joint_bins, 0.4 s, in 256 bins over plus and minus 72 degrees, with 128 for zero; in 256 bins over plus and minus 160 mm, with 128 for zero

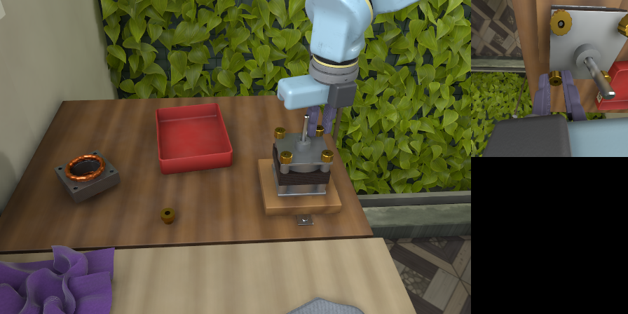R joints 49 24 15 102 -25 65 -152, 444 -292 108, 0 0 -100, 97 24 0, 15. Torso joints 366. Camera 618 214 463, -5 -77 -63, -100 6 1

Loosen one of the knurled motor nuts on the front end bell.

128 128 128 128 128 128 126 0 128
